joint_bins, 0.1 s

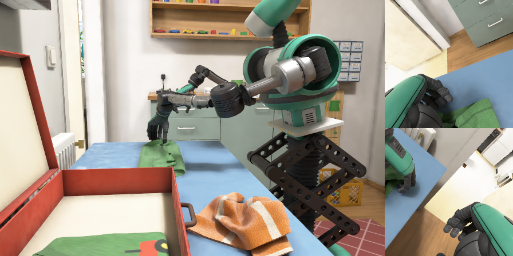R joints -5 60 28 134 56 -81 26, 442 -345 141, -1 0 -100, 100 1 -1, 34, tips 15 22 124, 21 71 125, 4 71 125, -13 71 122, -28 74 109. L joints 80 2 -78 66 69 -56 -9, 549 -169 25, -1 4 -100, -35 93 4, 47, tips 15 -16 124, 21 -78 125, 4 -78 125, -12 -77 122, -27 -80 109. Torso joints 160. Base. Camera 578 1138 304, -12 -98 -17, -99 13 1

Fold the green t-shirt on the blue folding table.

128 128 128 128 128 128 128 92 128 128 128 128 128 128 128 128 128 128 128 128 128 128 128 128 129 128 130 128 127 129 125 128 128 128 128 128 128 128 128 128 128 128 128 128 128 128 128 128 128 128
